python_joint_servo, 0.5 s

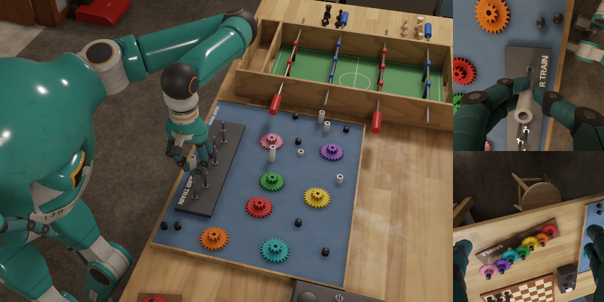R joints 125 110 -53 133 130 -91 -38, 334 -250 251, 16 23 -96, -17 96 20, 126, tips 0 -75 146, 12 74 147, -12 74 147. L joints 111 76 -56 135 -73 99 -77, 371 175 133, 5 3 -100, -96 -28 -6, 5, tips 0 12 145, 12 -6 146, -12 -13 146. Torso joints 362. Base. Camera 855 -462 952, -38 61 -70, 85 53 0
right.servo_j([2.174, 1.924, -0.929, 2.328, 2.268, -1.592, -0.662])
right.gripper.move(0.126)
right.move_thumb(0.000, -0.075, 0.146)
right.move_index(0.012, 0.074, 0.147)
right.move_middle(-0.012, 0.074, 0.147)
left.servo_j([1.937, 1.323, -0.969, 2.351, -1.279, 1.723, -1.342])
left.gripper.move(0.005)
left.move_thumb(0.000, 0.012, 0.145)
left.move_index(0.012, -0.006, 0.146)
left.move_middle(-0.012, -0.013, 0.146)
torso.move(0.362)
base.move(0.000, 0.000, 0.000)

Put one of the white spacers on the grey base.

right.servo_j([2.170, 1.925, -0.932, 2.330, 2.265, -1.588, -0.664])
left.servo_j([1.798, 1.302, -1.067, 2.407, -1.482, 1.623, -1.326])
left.gripper.move(0.000)
left.move_thumb(0.000, 0.010, 0.144)
left.move_middle(-0.012, -0.010, 0.145)
torso.move(0.364)
